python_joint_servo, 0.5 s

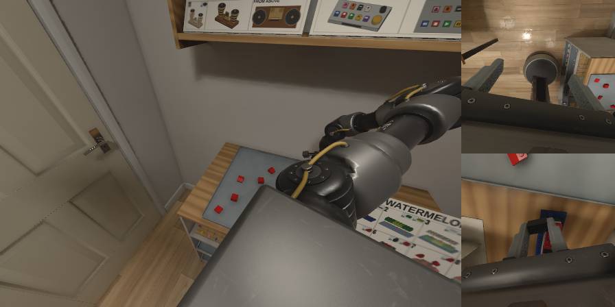R joints 62 120 -110 97 -45 8 32, 48 -723 96, 0 0 -100, 59 -81 0, 30. L joints 137 6 -134 67 -79 56 138, 585 186 484, 0 0 -100, 0 -100 0, 110. Torso joints 807. Base. Head -54 41. Camera 98 -69 691, 44 -61 -66, -81 -58 0
right.servo_j([1.086, 2.094, -1.913, 1.701, -0.784, 0.147, 0.559])
right.gripper.move(0.030)
left.servo_j([2.387, 0.102, -2.334, 1.175, -1.376, 0.982, 2.413])
left.gripper.move(0.110)
torso.move(0.807)
base.move(0.000, 0.000, 0.000)
head.move(-0.950, 0.721)

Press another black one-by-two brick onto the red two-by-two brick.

right.servo_j([1.174, 2.077, -2.076, 1.406, -0.738, 0.306, 0.682])
right.gripper.move(0.000)
left.servo_j([2.387, 0.103, -2.333, 1.177, -1.375, 0.980, 2.414])
base.move(0.000, 0.000, -0.001)
head.move(-0.948, 0.721)
